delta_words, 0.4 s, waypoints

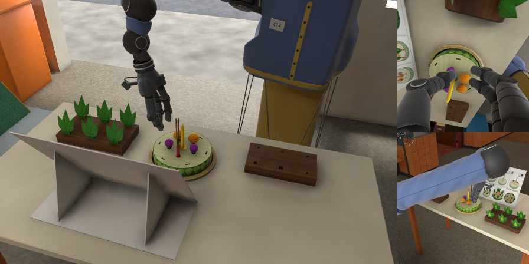R -107 621 884, 24 97 -10, 13 7 99, 29, tips 0 -27 176, 15 25 178, -15 25 178. Base. Camera 1542, 1 60 80, 100 -2 0

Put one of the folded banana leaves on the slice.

R left 154 up 18 away 16 tipnear 13 cw 8 tipright 1 open 2t500499500i500501500m500502500 B500500500
